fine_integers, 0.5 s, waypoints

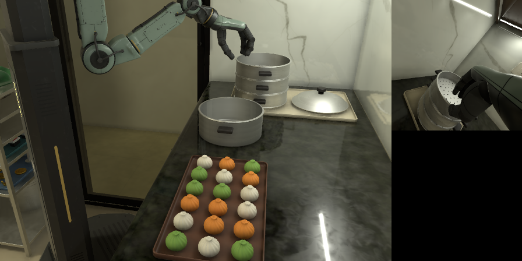R 562 -82 1011, 30 -7 -95, 92 -23 30, 28, tips 20 32 148, 27 78 150, 5 80 150, -16 80 145. Base. Camera -247 -1131 1336, 46 77 -44, 86 -52 0
56180,-8244,101129,22705,17780,2756,2754,1954,3238,14791,2707,7821,15018,532,7981,14970,-1608,8024,14550,0,0,0

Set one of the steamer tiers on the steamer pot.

56209,-8235,99170,22711,17757,2764,2677,1981,3235,14894,2707,7921,15018,532,7881,14970,-1606,7935,14549,1,0,-4
